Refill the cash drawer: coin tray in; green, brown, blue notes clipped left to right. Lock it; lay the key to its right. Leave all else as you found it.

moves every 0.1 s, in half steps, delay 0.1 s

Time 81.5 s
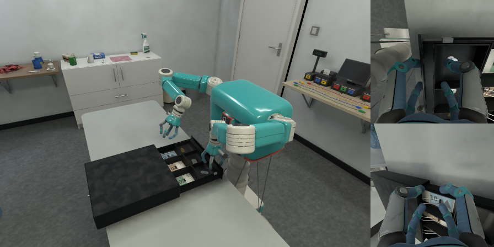C532 R475677502451583474585539465044t500471623i528500623m500529623r472500623e468620579 L534689459490599495471492405055t500534623i535500624m500465624r467500624e548603399

R517500469493500511500 L438490466479500539500t500495498i488500497m500512497r510500497
R517500469493500511500 L436490467479500539500t500488496i480500493m500520493r518500493
R517500469494500513500 L435490465479500539500t500484494i475500489m500526489r523500490e492514503
R519498468494500513500 L435492465478500541500t500503502i506500502m500495502r493500503e490546491
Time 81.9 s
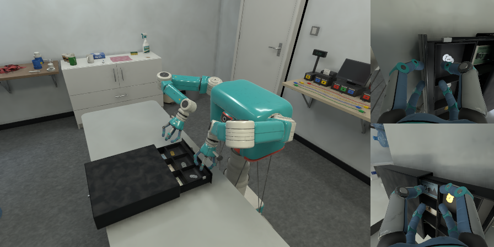C532 R478677496445579471582544463044t500471623i528500623m500529623r472500623e467622569 L521688452466592482475473407035t500526621i522500620m500477620r479500619e547603400

R517498469494500513500 L438494466478500541500e490562489
R517500471495500510500 L438496468480500541500i516500506e492558488
R517500475495500510500 L441496470481500538500m500492502e493552492
R515498476495500510500 L446496472482500534500r497500500
